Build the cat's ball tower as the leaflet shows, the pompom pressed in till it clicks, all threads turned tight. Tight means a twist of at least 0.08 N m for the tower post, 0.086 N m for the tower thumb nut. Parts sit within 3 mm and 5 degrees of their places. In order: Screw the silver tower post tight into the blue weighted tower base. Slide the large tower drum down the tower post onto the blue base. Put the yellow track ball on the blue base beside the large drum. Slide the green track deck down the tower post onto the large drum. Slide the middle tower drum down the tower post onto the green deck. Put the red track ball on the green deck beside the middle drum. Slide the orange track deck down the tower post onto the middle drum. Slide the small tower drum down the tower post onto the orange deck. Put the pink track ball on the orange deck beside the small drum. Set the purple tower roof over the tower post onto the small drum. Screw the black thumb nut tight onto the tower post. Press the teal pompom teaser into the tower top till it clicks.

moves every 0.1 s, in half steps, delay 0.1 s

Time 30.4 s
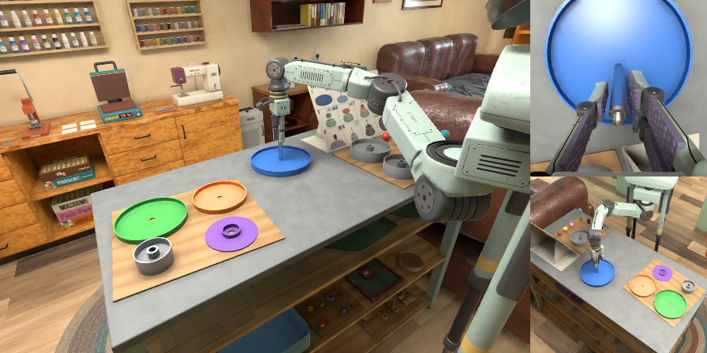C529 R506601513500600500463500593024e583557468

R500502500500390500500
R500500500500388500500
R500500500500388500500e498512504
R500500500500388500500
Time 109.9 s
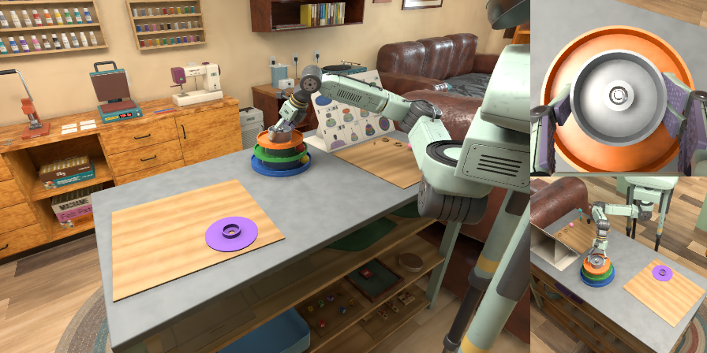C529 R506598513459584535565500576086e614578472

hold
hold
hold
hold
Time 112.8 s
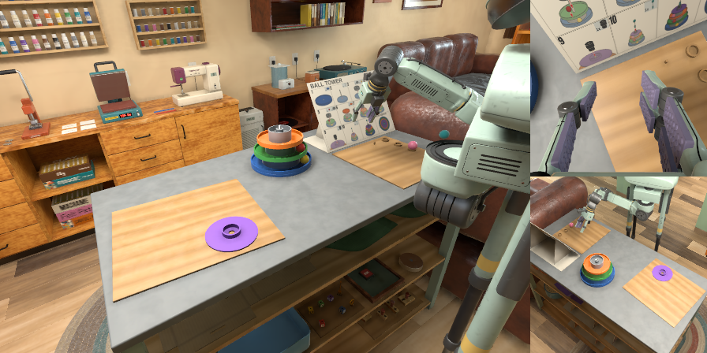C529 R587589517494585552599501510051e659580446

R606542506499528498500e540524452
R606540506497528500500e537524451
R603540505497528500500
R603542505499528498500
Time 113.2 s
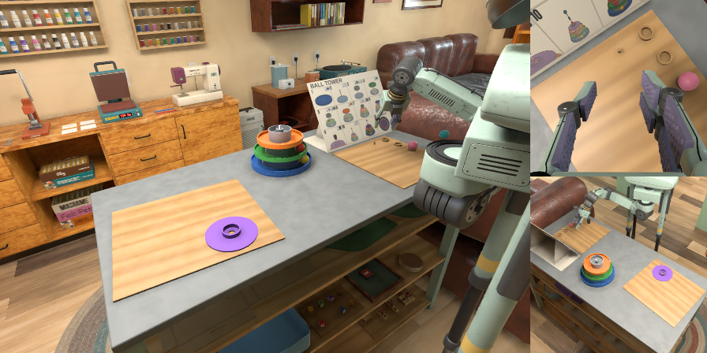C529 R609598518505586551599501489051e668586435

R599542504499528498500
R590540503500526500500
R575536504500520500500e504568489
R548528503499514498500e494570505
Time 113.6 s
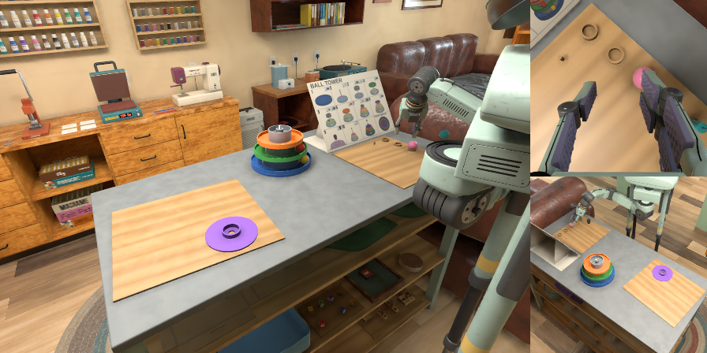C529 R630607519515586548595501469051e673592426

R525524502499508498500e492544507
R511510501e497514503
hold
hold
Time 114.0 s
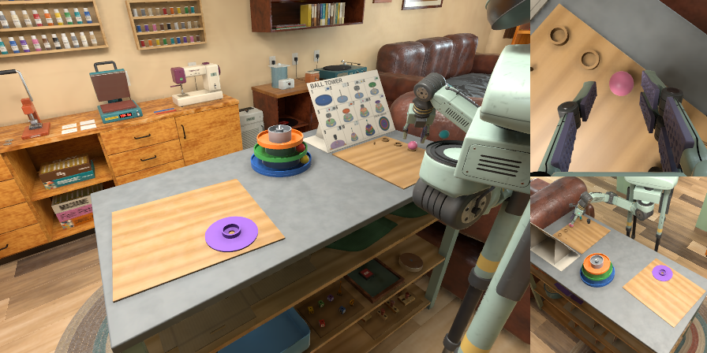C529 R637611520518586547593500463051e672603427

hold
R501508502e495512504
R504520505e494526502
R505536509e494534500
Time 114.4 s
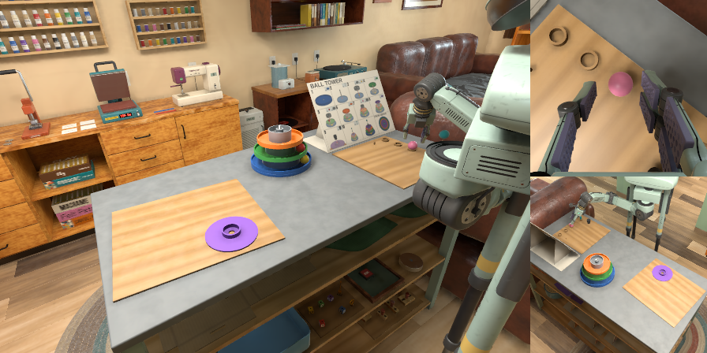C529 R638612520519586547593500463051e672604427

R506544510e492542499
R506538510e493538498
R504526507
R503512503
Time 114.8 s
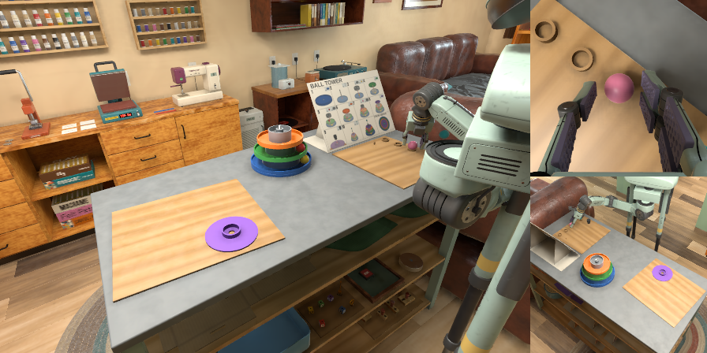C529 R639620522518586547593500463051e670612427

R500504500
hold
hold
R500498500500500500460
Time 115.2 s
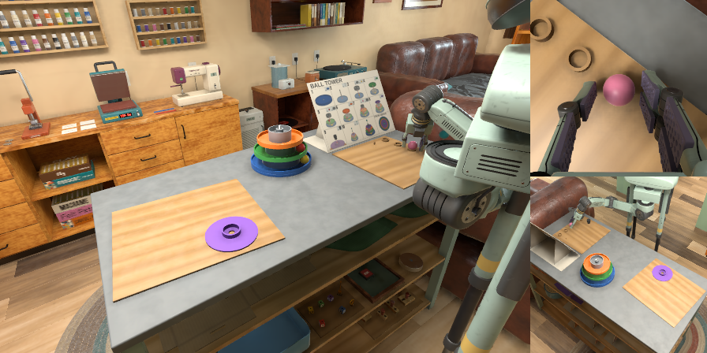C529 R639621522518586547593500463051e670613427

R500498500500500500460
R500500500500500500460
R500500500500500500460
R500500500500500500463
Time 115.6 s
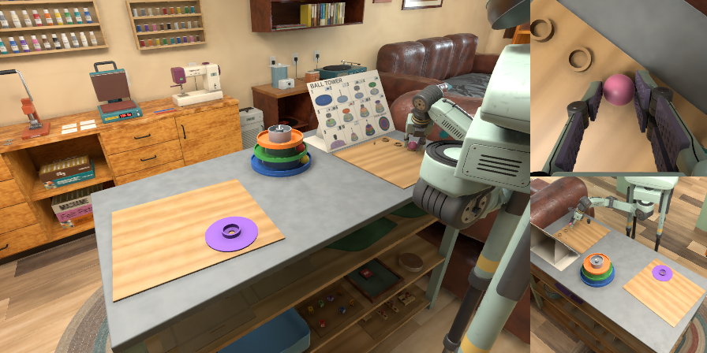C529 R639621522519586547593500463034e670613427

hold
hold
hold
hold
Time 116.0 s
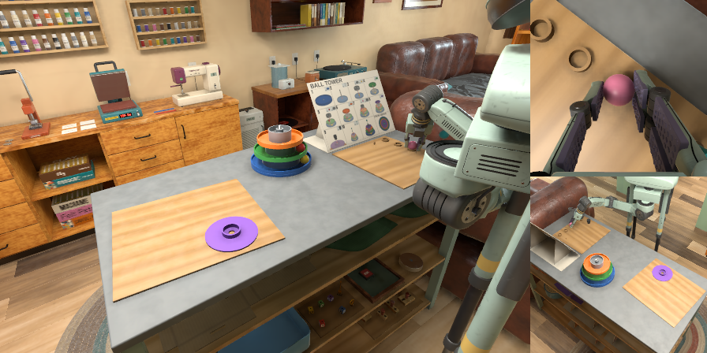C529 R639621522519586547593500463033e670613427

R500490500e504486499
R497480500e509470498
R486476496499498498500e508458501
R469478495497496500500e507446505
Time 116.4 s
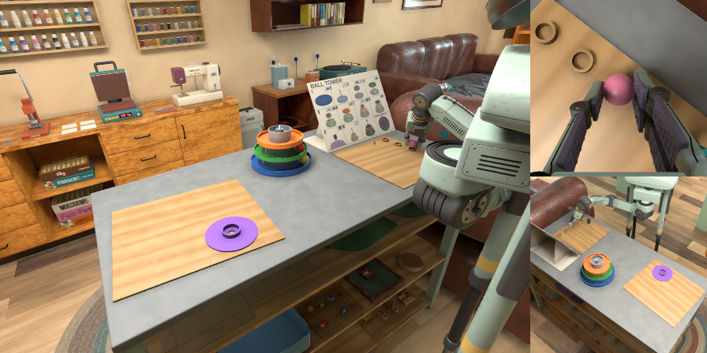C529 R639618522519586547593500463033e671610427

R444474491494490500500e504420510
R423470485492486499500e494416521
R408468483489484499500
R399470482487484498500e475422538
